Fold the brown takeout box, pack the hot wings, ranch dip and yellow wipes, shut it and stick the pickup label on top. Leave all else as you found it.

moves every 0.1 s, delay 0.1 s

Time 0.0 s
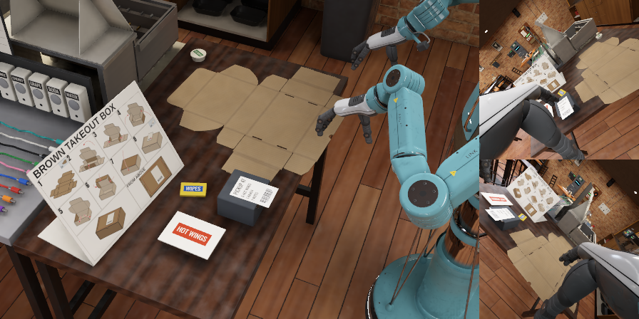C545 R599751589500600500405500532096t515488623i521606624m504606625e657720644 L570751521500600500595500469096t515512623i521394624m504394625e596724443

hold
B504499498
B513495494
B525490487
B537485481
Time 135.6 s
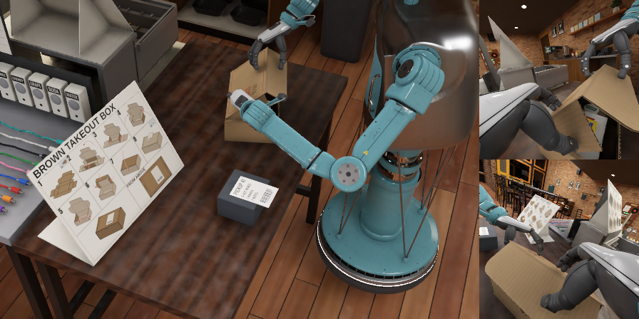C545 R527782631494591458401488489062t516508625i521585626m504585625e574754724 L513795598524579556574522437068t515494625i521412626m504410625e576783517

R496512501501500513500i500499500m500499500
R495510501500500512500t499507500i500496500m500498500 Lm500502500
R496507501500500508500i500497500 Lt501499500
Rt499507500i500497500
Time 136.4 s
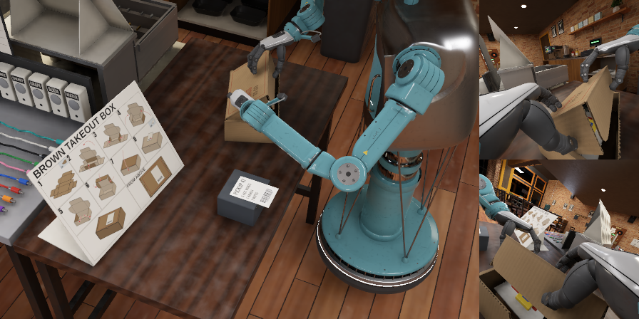C545 R525786631477588459405470488052t516513625i521579626m504581625e577759725 L513795598524579556574522437065t514493624i521414625m504413625e576783517

Rt498499500 Li500500501m500499500
R499504500500501502500 L499499498m500499500
R501509500500500504500t498499500i500501500m500501500 L499496494t500501500i500500499
R504515500500500506500 L499491483i500499499m500499500
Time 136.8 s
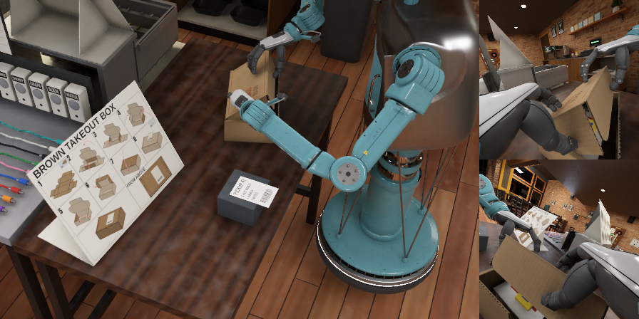C545 R525787631475588459406468489056t516511625i521581626m504582625e578761725 L513794597524579556574522437066t515493624i521414626m504412625e576782517

R507519500501500509500t498500499i500502500m500502500e511516501 L498485470i500497500
R508521500501500509500t497499499i500503500m500503500e512517501 L498482460499497501500t500507500i500492501m500494500
R508521500500500507500e512517500 L500482455499494502500t500502500i500499501m499500500e516484470
R508518501500500498500t497496500i500505500m500505500 L503483450498491503500t501504500i500497500m500497500
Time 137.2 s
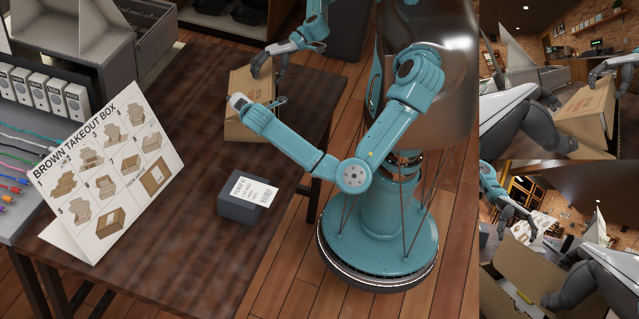C545 R528794631465585460410457488062t516508624i521584626m504586625e583768725 L512788584521580556576523439074t514497624i521409625m504409625e580777507

R508513504500500486500t497499500i500503500m500502500 L505484446497490503500
R507510504499500479500t499495500i500507499m500505500 L505489461498493502500
R507511503499500478500t501499500i500502499m499500500 L502495484t500501500
R506512502499500482500t502494500i500506500m499503500 L500499498500499500500
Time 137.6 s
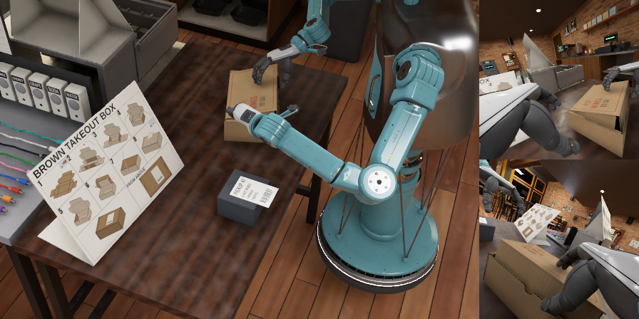C545 R532799632482589459404475489074t513504624i521590625m505595625e582765726 L514782566512582556582524448077t515499624i521407625m504407625e589771497

R505513501500500487500
R504510500500500492500
Rm499497500
Rm499495501
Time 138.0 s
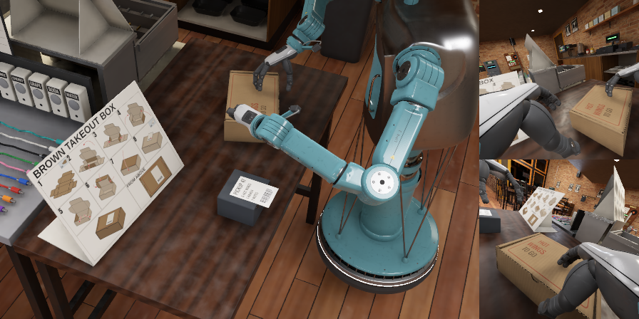C545 R534802633495591458401490489083t515499624i521595625m505600624e581764726 L514782566511582556582524448077t515499624i521407625m504407625e589771497

Rm498494502
Rm498493502 Lt500499500i500502500m500501500
R501502500m498492502 L506501496499498505500t500498500e513493490
R501499500m498491502 L515501492497495512500t500490501i500506501m500503500e531486479
R502495500m498491501e496493500 L521500489495494516500t500498500i500501500m500502500
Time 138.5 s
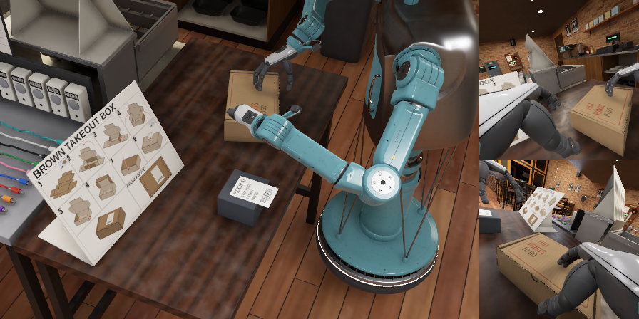C545 R534802633495591458401490489083t515499624i521595625m505598625e581763727 L515783564506583555582528450075t515498624i521409625m504408625e595768493

R502492500m498492501 L523500490495494517500t500493500i500505500m500503500
R499490500t500503501i500497500m500498500 L523500491496494518500t500503499i500498499m500501500e544491487
R498490499501499499500t500505501i500498500m501500499 L524501489496495518500t500501500i500501500e547511500
R499492499502499498500t500502500i500499500m501501499 L524503485495495518500t500491500i500507500m500505500e551529512
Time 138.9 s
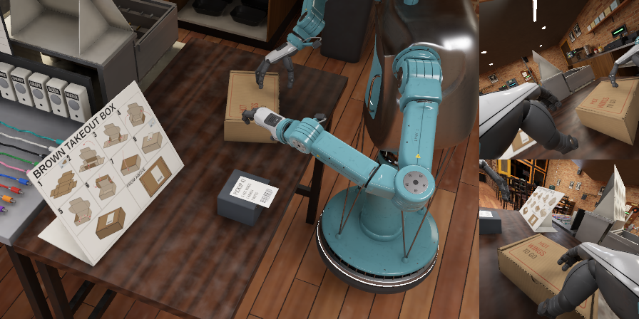C545 R534799633497591458401491489076t515500624i521593625m503590626e579760727 L524782560479584549576546454068t515494624i521412625m504411625e614766487

R499493500503498498500t500502500i500499500m501499499 L524504481494495518500t500497500i500504500m500503500e555532519
R498492501503498498500t500510501i500493501m501496500 L526506476493495519500t500501500i500501500m500501500e560525524
R497491501503498498500t500504500i500496500m500496500 L528508471493496520500t500495500i500504500m500503500e563519529
R496491501504498498500t500503500i500496500m500496500 L525511467494497519500t500499500i500502500m500502500
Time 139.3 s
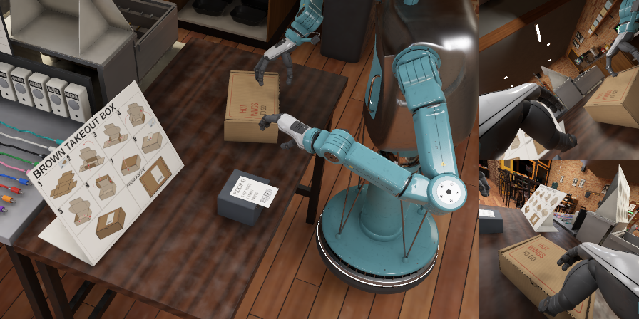C545 R534795633501592462401495486067t515507625i521589626m504588625e577756726 L533783551452578539564562455062t515491625i521416625m504413625e640777497

R494491501504497497500t500501499i500498499m500495500 L520512465496498517500t500497500i500505500m500505500
R493491502504497497500t500502500i500496500 L514513464499498514500t500497500i500504500m500505500
R492492503504497497500t500503500i500495500m500495500 L509514464502498511500i500505500m500505500
R491493504504498497500t500504500i500495500m500495500 L504519463506497509500t500497500i500505500m500505500
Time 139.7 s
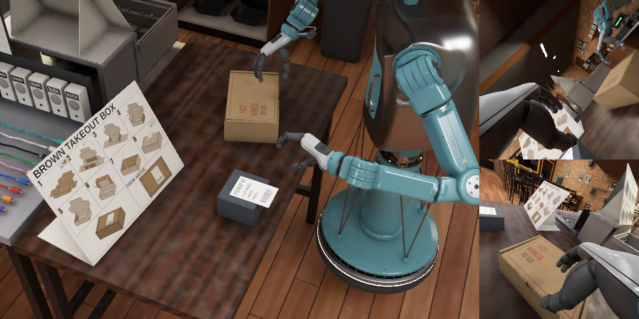C545 R532792634506594467402500481060t515509625i521585625m504583625e574752725 L540787535433566534549574454052t515487625i521421625m504419625e653787513

R491493504504498498500i500495500m500495500 L500527461510495509500t500496500i500505500m500505500
R490494504504497498500t500504500i500495500m500495500 L495539458514491508500t500496500i500505500m500505500
R489495505504497497500t500506500i500495500m500495500 L493548459517489505500t500496500m500505500
R487495506504498497500t500504500i500495500m500495500 L494535474512492503500t500495500m500505500
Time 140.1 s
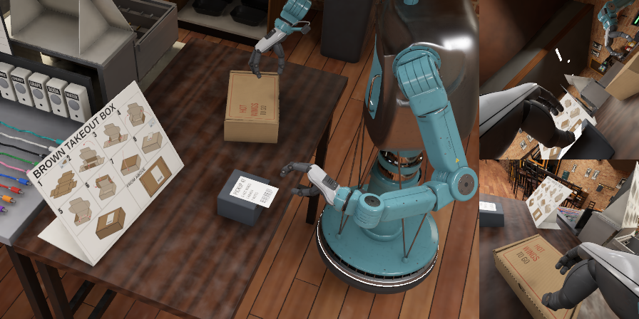C545 R528789636511596473403505478049t515513625i521579625m504577625e571748723 L539800518422551536543586472041t515482625i521428625m504425625e645799527

R487495506504498497500t500505500i500495500m500495500 L497514491t500496499i500502500m500501500
R487496506504497498500t500504500i500495500m500495500 L500502499t501488498i500508499m500503499
R486497507504497498500t500506500i500495500m500495500 Lt500498500i500501500m500501500
R484497507504498497500i500495500m500495500e495491495 L500500500500500499500i500498500
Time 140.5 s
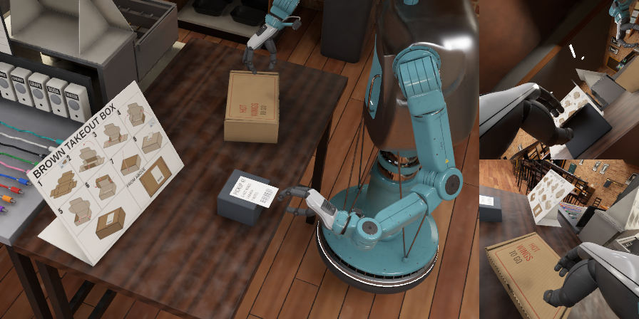C545 R522787639516597479404510474037t515519625i521572625m504570625e569745721 L538806513419547536543588481029t516474624i521433625m504429625e643801529

R483498507504498497500t500506500i500495500m500495500e494491494 Lt499504501
R483498508504497498500t500505500i500495500m500495500
R483499508503497498500t500505500i500495500
R488499505502498499500t500505500
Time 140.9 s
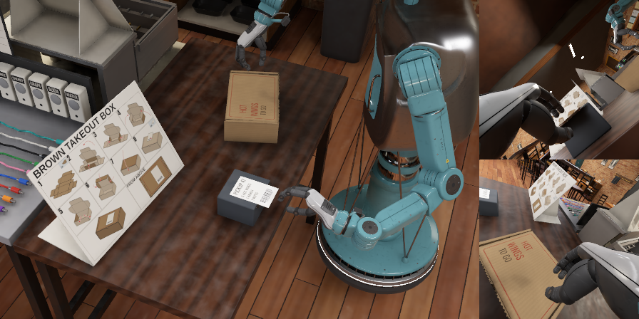C545 R515786643520597486405516471025t515525625i521566625m504564625e567742719 L538806513419547536543588481033t515477625i521429625m504429625e643800528

Rt500506498i500496499m500498499
Rt501512497i500493498m500496499
Rt500501500i500499500m499500500
Rt500503500i500498500m500499500 L498500500t500498500i500502500m500502500
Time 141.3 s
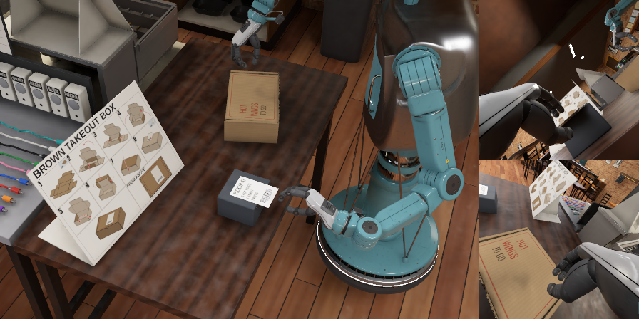C545 R513786643521597487406517471011t516534623i521560624m504561625e566742718 L538806513419547536543588481033t515477625i521429625m504429625e643800528

Rt499495502i500504501m500503501 L490500504t500496499i500501500m500501500e495500497
L481500508t500491498i500504499m500502499e489502496
L479500509t500496500i500503500m500504500e487504498
Rt500499500 L481501508t500499500i500501500m500501500e487504499
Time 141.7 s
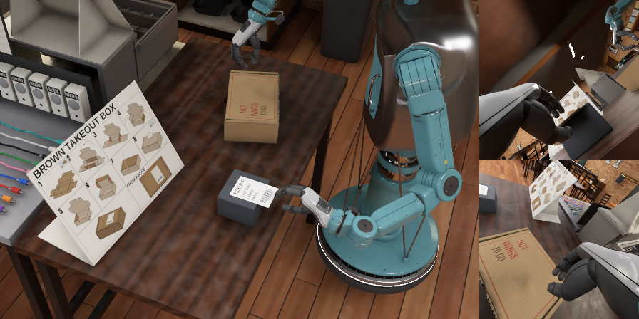C545 R513786643521597487406517471017t515531625i521563625m504563625e566742718 L533806515419547536543588481025t515471623i521432625m504431625e640801527

L484500507t500502501e489502499
L488500506t500497500i500504500m500504500
L493500503i500504500
Lt500496500
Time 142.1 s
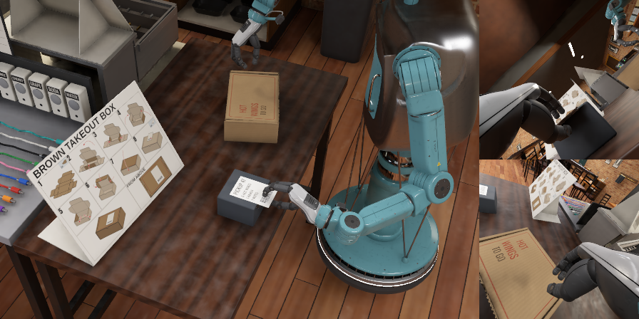C545 R513786643521597487406517471018t515530624i521564625m504564625e566742718 L527806518419547536543588481022t515470624i521434625m505434625e636802527

Lt500497500i500504500m500505500
Lt500497500
Lt500497500i500504500m500505500
Lt500497500i500504500m500505500
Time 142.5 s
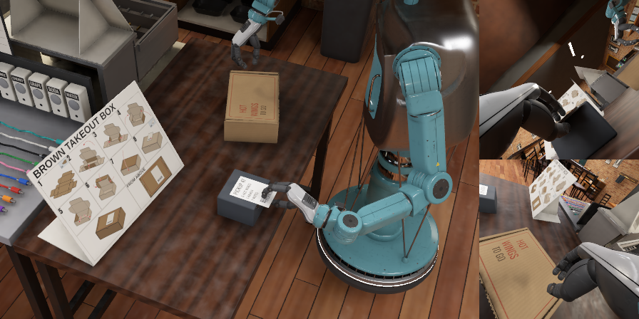C545 R513786643521597487406517471018t515530624i521564625m504564625e566742718 L526807518419547536543588481013t515467624i521439625m505440625e636802527

Lt500497500i500504500m500505500
Lt500496500i500504500m500502500
Li500505500m500499499
Lt500496500i500505500
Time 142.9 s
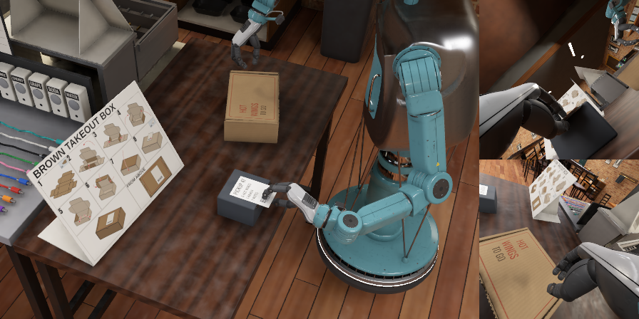C545 R513786643521597487406517471018t515530624i521564625m504564625e566742718 L526806518419547536543588481005t516463624i521443625m505443626e636802527

Lt500496500i501500500m500499500
hold
Lt500496499i500506498m500501500
Lt500492497i499511497m500503499
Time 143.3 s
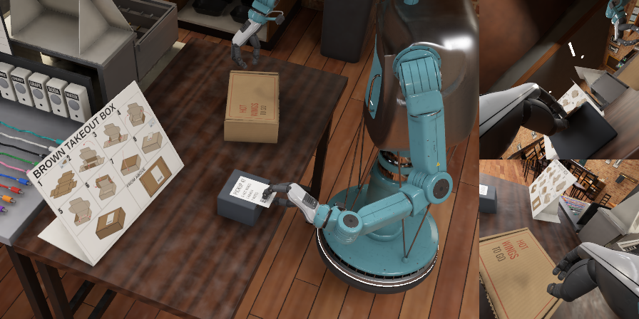C545 R513786643521597487406517471018t515530624i521564625m504564625e566742718 L527806518419547536543588481003t516460625i522442626m505441625e636802527

Lt501487494i499515495m500505498
L499500500
L499498500
L500494500i498513495
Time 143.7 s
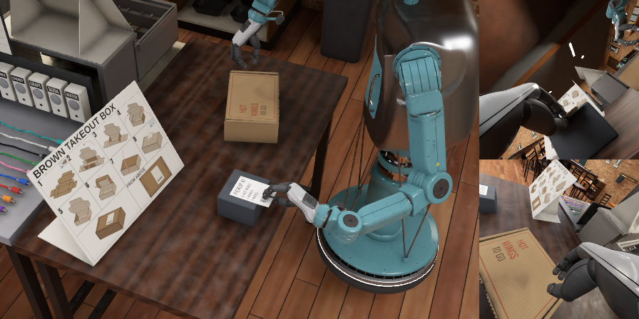C545 R513786643521597487406517471018t515530624i521564625m504564625e566742718 L526806518419547536543588481000t516458623i522445626m504444625e636802527

L500488500t501489496m500502499
L501482500
L501475500t501489496m500502499
L501470500
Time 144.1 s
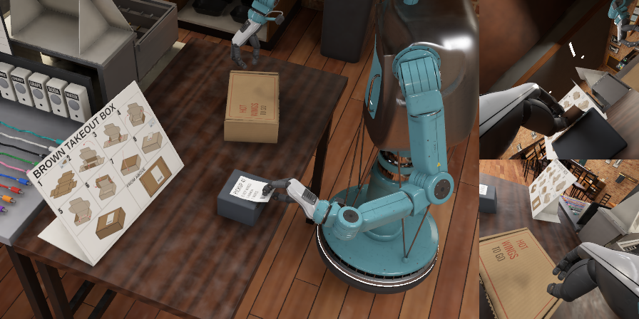C545 R513786643521597487406517471018t515530624i521564625m504564625e566742718 L526800518420547536543588481000t516457623i521447625m504444624e638800525

L500464500e506489482
L499461502501500500500e507487479
L498469523511499495500e512487484
L496482547522498489500e516485485
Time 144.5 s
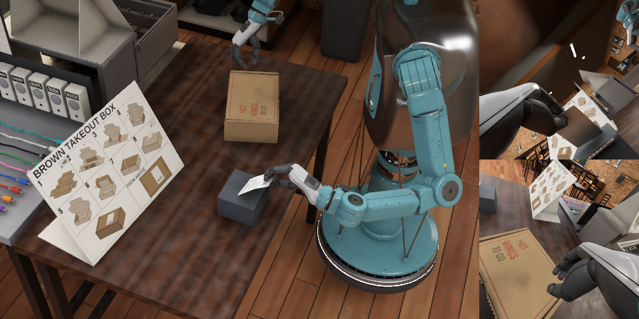C545 R513786643521597487406517471018t515530624i521564625m504564625e566742718 L526785519420548537545588483000t515457623i521447625m504444624e641795517

R500500501 L496490555521497491500e513484484
L497493552514496495500e505480477
L498493551509495499500e492470462
L498495557505494502500e473471459
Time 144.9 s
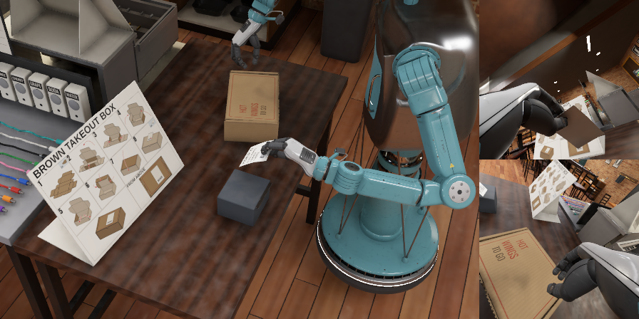C545 R513786644521597487406517471018t515530624i521564625m504564625e566742718 L525780542424546545555583508000t515457623i521447625m504444624e643785505

L498500560501492503500e461495481
L498502562496490505500e462526514
L498502564492489507500e468546542
L498502567489490508500e475550561
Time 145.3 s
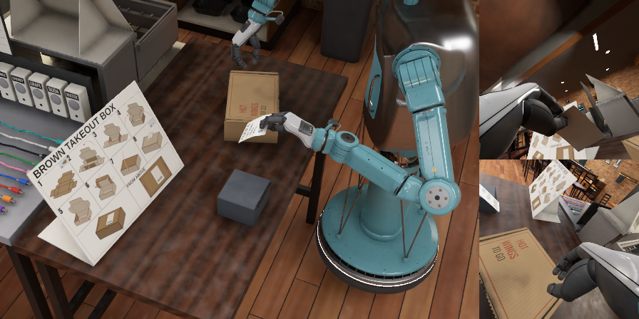C545 R513786643521597487406517471018t515530624i521564625m504564625e566742718 L524780568416541534548587513000t515457623i521447625m504444624e628793508

L498503568487490508500
L497502569487491507500
L497503569488492506500
L497503568490494503500e475513559
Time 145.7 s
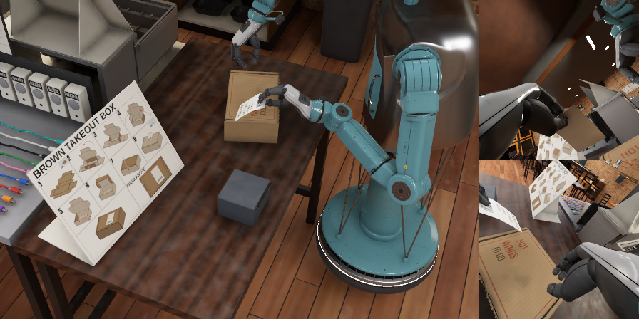C545 R513786644521597487406517471018t515530624i521564625m504564625e566742718 L523781596407535513536593504000t515457623i521447625m504444624e620808539

L497504567492496499500e470505552
L496504565496498493500e478500557
L497504559499500490500e484497554
L499502536501501493500e490497531
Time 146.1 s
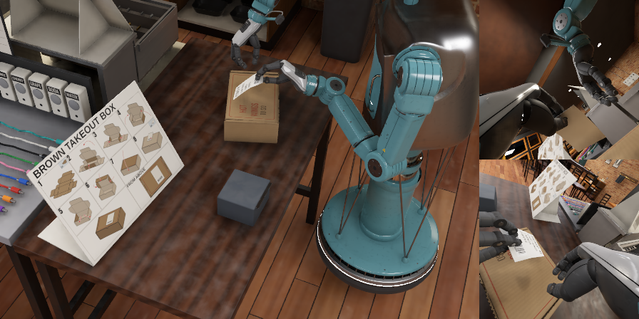C545 R513786643521597487406517471018t515530624i521564625m504564625e566742718 L522782624408540504540592497000t515457623i521447625m504444624e610809563

L500501512501501497500t503490496m500504498e496499509
hold
L500500499
R499501499 L499502499500499500500
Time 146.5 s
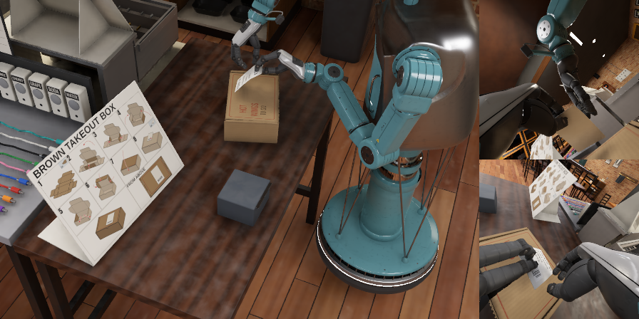C545 R513786643521597487406517471018t515530624i521564625m504564625e566742718 L522783630410544505544590498000t516457623i521447625m504444624e609808566

R495505493 L499510499500494500500e496498504
R492509487 L501518500500490500500e492497506
R493512484 L507519500500492500500e491499500
R496513485 L511518500e494500493
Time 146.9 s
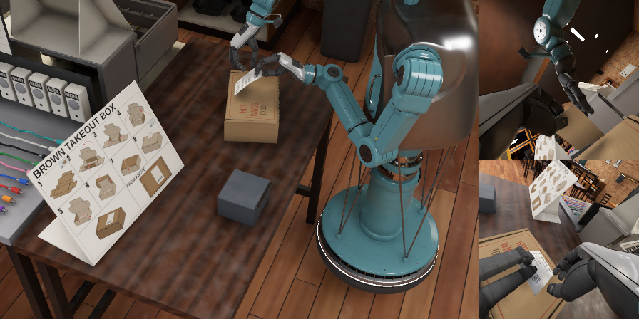C545 R511789640521597487406517471018t515530624i521564625m504564625e564744714 L522788630410544496544590502000t516457623i521447625m504444624e606808567

R499513487 L512518499e500501491
R502514487 L511519499
R504517488 L509520500
R505517490 L506518500
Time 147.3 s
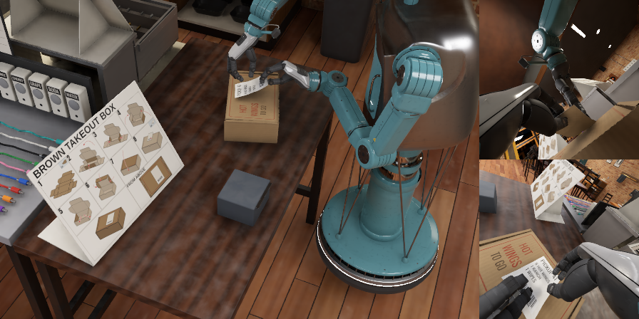C545 R511795634521597487406517471018t515530624i521564625m504564625e562747710 L527796629410544495544590502000t516457623i521447625m504444624e607808564

R503518495 L503511500
R500517498 Lt502493498i499508497m500502499
R498513500 L500499500t500498499i500502499m500501499
R500511501 L500498500t500501500i500499500m500499500
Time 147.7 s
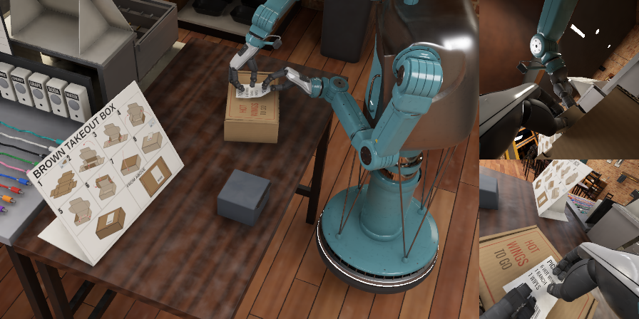C545 R511801632520597487406516471016t515530624i521562625m504561624e562750708 L528800629410544495544590502000t516457623i521447625m504444624e608808564

R501510501 L500497501t500501500i500499500m500498500
Rm500506503 L500496501t500502500i500498500m500497501
Ri501504502m500507504 L500495500500501500500t500502500i500497500m500497500
Ri501505502m499508505 L501495500t500506500i500492500m500494500
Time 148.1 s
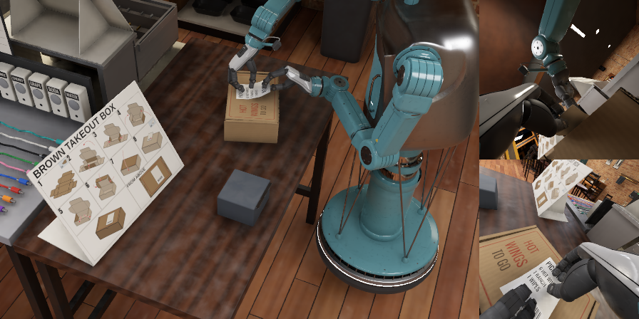C545 R511801632520597487406515470014t515530624i521560624m504559622e562750708 L528798629410544495544590502002t515461624i522445625m504442624e608808564

Ri501506502m499509505 L503497500500502500500t500507500i500492500m500495500
Ri500507502m499510505 L504499500500503500500t500507500m500497501
Rm499511506 L505499500500503500500t500505500
R501510502i500508502m499512506 L505499500500503500500
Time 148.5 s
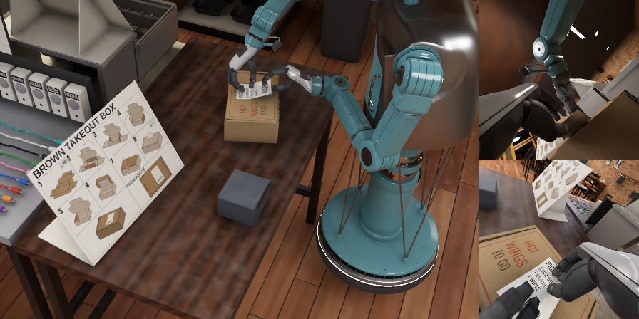C545 R511801632520597487406515470014t515530624i521560625m504559623e562750708 L529798629410544498544590501019t516471625i522437625m504437625e608809562

Ri500509502m499513506 L506499501500503500500
Rm500515506 L506499501500503500500t499500499
Ri501510502m500516506 L506499501500503499500t499499499
Rm500517507 L506499501500503499500t499498499
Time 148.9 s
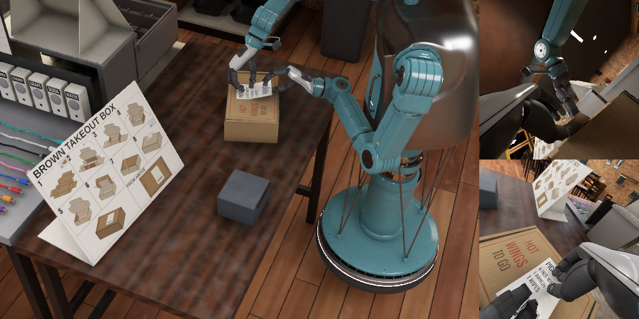C545 R511801632520597487406515470014t515530624i521561625m504559623e562750708 L530798629410544501544590499022t516473625i522437625m504437625e609809559

Ri501511502m499518507 L506499501500503500500t499497499
Rm499519507 L506499501500503500500t499497499
Rm499520507 L506499501t499496499
Ri500510502m499521507 L506499501500502499500
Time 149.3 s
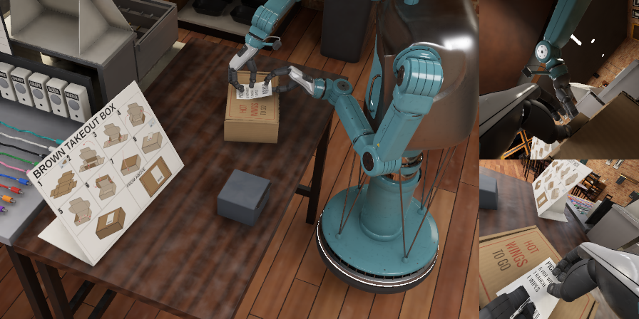C545 R511801632520597487406515470016t515530624i521563625m504559623e562750708 L531797629410544505543590497020t515472624i522437625m504437625e609809557

Rm499522507 L506499500500503499500
Rm499522507 L507499500500503500500t500497499
Rm499523507 L507499500500503500500
Rm499524507 L507499501500503500500
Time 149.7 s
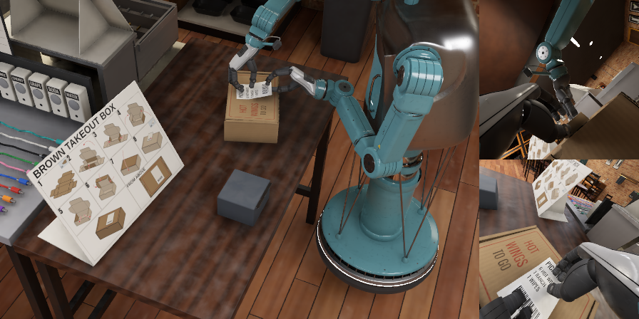C545 R511801632520597487406515471017t515530624i521564625m504560624e562750708 L533797629410544508543590496017t515469624i522437625m504437625e610809555

Rm499523507 Lt500501501
R500512501m499523507 L498501500
Ri501506501
Ri501505501m499524507
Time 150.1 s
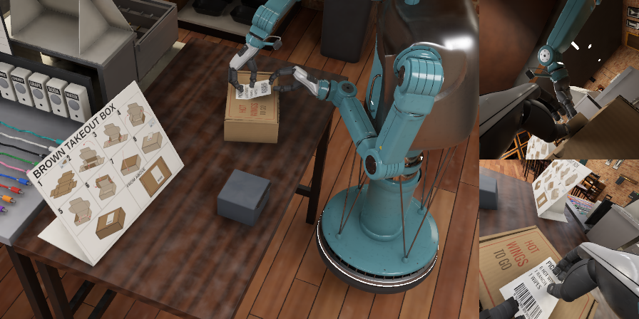C545 R511801632519597487406515471019t515530624i521566626m504562624e562750709 L534797630410544510543590495018t515469624i522437625m504437625e610809554

hold
Ri500503501m499525507
L497501500
Ri500502501
Ri500501501m500526507 L497502500
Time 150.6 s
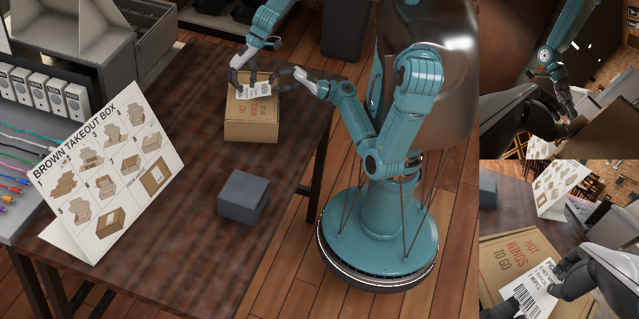C545 R511800632519597487406515471019t515530624i521567626m504562625e562750709 L534797630410544509543590495018t515469625i522437625m504437625e610809554

hold
Ri501500500
Ri500500499
Ri500499499m499527506 L500500496500504499500t500501500i499499500m500499500
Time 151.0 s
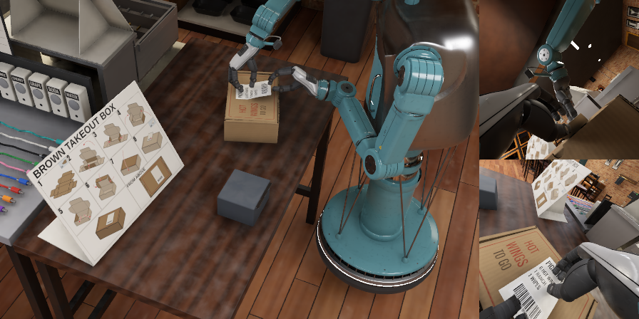C545 R511800632519597487405515471019t515530624i522566626m504562625e562750709 L534797630410544509543590495018t515469625i522437625m504437625e610809554

L502498489500509499500t501500500i499500500e495498471
R500508501i500498500 L502494476500513500500t500504500i500496500m500496500
R500500501t500499500m499528506 L501488462500516500500t500501500i500499500m500499500
R505496500501500505500t500496500i500502500m499532505 L499484453501515500500t500505500i500495500m500495500
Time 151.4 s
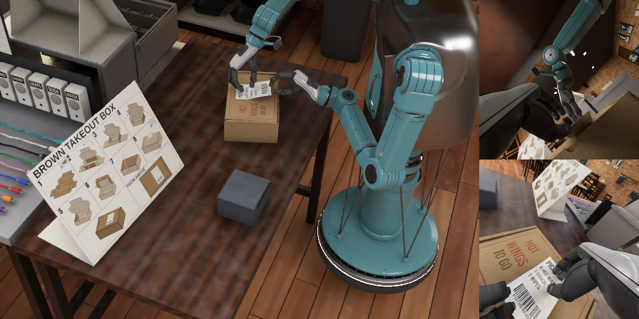C545 R511799632520597487406515471021t515530624i521564626m504569627e562750709 L535794620414544525542590487023t515472625i521434625m504434625e607806535

R513498498501500517500t500499500i500500499m499523504e508500514 L498483449501513500500t500502500i500498500m500498500
R516504497500500520500t500496500i500504500m499518501 L497484450500510500500t500505500i500495500m500495500
R513509497500500515500m500500499 L497485451500508501500t500503500i500497500m500498500
R508512498500500508500m501483497 L496488452500506501500t500505500i500496500m500496500
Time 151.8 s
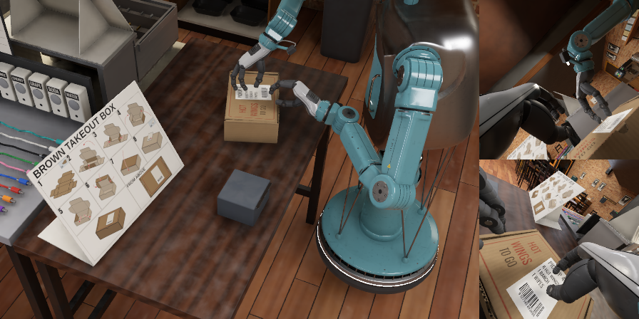C545 R516800631496599489404493471039t515526624i521567626m503594630e565752713 L534787599419544539540590481031t515476625i521430625m504430625e606790507

R503511499m501480497 L495489453500506500500i500497500m500497500
R503505500m501478497 L494491453500506500500t500505500i500496500m500495500
R503498501t501508498i499494498m500509497 L493492454500506500500t500507500i500493500m500493500
R508494500t502516496i499489497m500512498 L494495466500505500500m500494500
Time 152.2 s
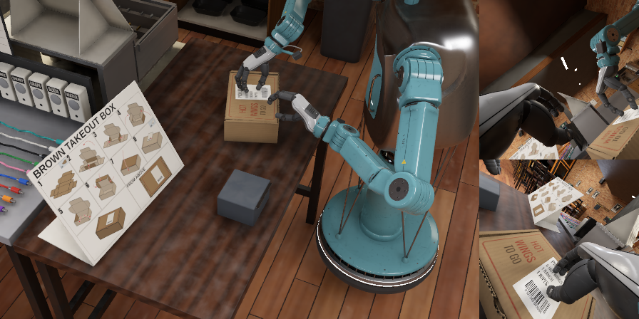C545 R517801631494599489405491471028t515528624i521567625m504576627e566753713 L532783579423544546538590477042t515481625i521425626m504425625e608766488

R515495500 L497498485
R515502500t501511497i500494498m500502499
R509510500t499486503i501510502m500497499
R503511499m500491500
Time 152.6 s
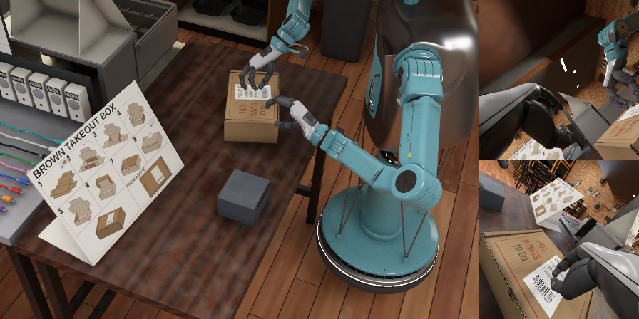C545 R522801630494599488405491471018t516540621i521560623m504586625e567754715 L531782576424544548537590476049t514485625i521421625m504421625e609761486

R501508500i500509502m500488500 L500500500
R501507500m500488500
Rm500492500
Rt500501500i500494499m500500499
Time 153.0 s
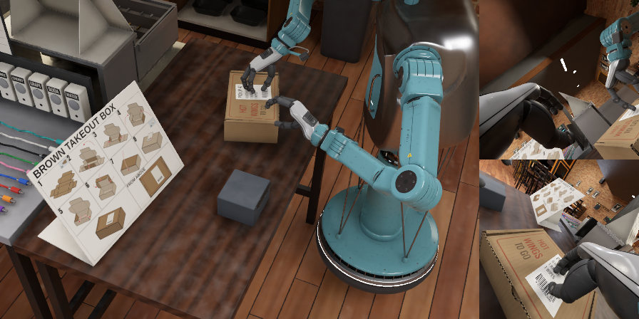C545 R522802630493599488405490471023t516533622i521568625m504574625e567755714 L531782576424544548537590476049t514485625i521421625m504421625e609761486

Rt501509498i500489497m500499499
Rt501511497i500489497m500498499
Rt501508498i500494498m500498500
Rt500501500i500500501
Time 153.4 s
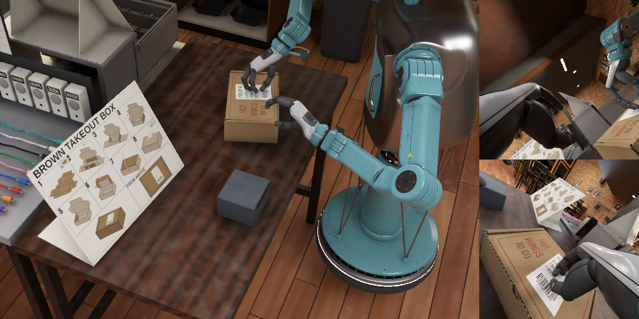C545 R522802630493599488405490471008t516542620i521557622m504574623e567755714 L531782576424544548537590476049t514485625i521421625m504421625e609761486

Rt499483504i500511503m500494502 L501500500
Ri500511503m500493502
Rt499485503m500492502
Rt499488503
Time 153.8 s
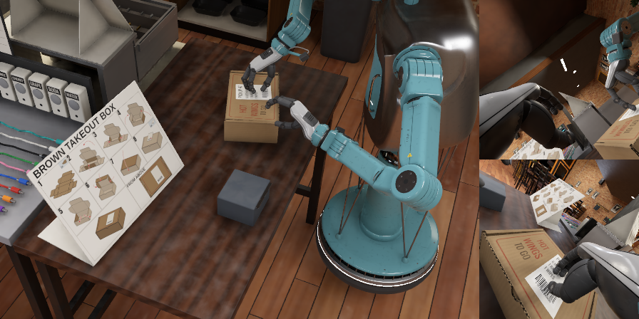C545 R521802630492599488405489471022t516532622i521568625m504570625e567755714 L531782576424544548537590476049t514485625i521421625m504421625e609761486

Rt499488503m500494501
R503506501t499488503
R503496502t499487502e498493501
R502485503500500498500t499486502i500502500m500501500
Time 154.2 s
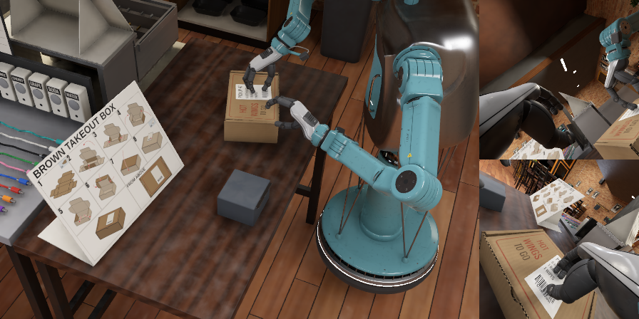C545 R522801630494599489405491471027t515524625i521568625m504565626e567754715 L531782576424544548537590476049t514485625i521421625m504421625e609761486

R500477506498500497500t499492500i500503500m500505499
R500477511497500494500t500503499i500501500
R501479522496500492500t501502499i500504500m500508499
R502480532496500492500t501503500i500503500m500505500
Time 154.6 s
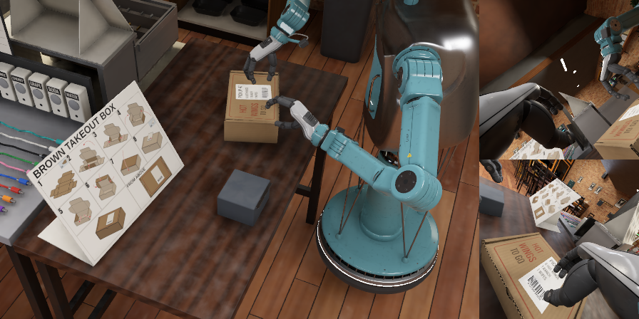C545 R523792635501599485404497472036t515520625i521571626m504570625e569748720 L531782576424544548537590476049t514485625i521421625m504421625e609761486

R503482543496499493500t500497500i500506500m500507500
R504484552496500493500t500498500i500503500m500503500e534484538
R505486561495500492500t500494500i500506500m500506500e541485538
R505489560496500492500e541488533
